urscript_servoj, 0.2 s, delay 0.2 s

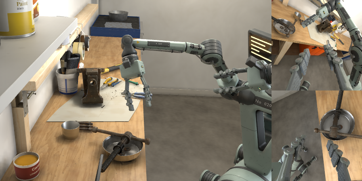R joints 133 -6 123 61 74 104 -60, 648 -288 167, 20 53 -82, 41 -81 -42, 60. L joints 118 42 -80 96 -42 54 -147, 506 -48 293, 12 -89 -43, -52 -43 74, 42. Torso joints 254. Camera 1445 455 678, -67 -64 -39, -71 71 5
servoj([2.3186, -0.0985, 2.1434, 1.0611, 1.2853, 1.8190, -1.0413]) # right
rq_move(124) # right
servoj([2.0630, 0.7247, -1.3896, 1.6752, -0.7282, 0.9444, -2.5666]) # left
rq_move(163) # left
set_torso([0.254])

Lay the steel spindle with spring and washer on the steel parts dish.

halt
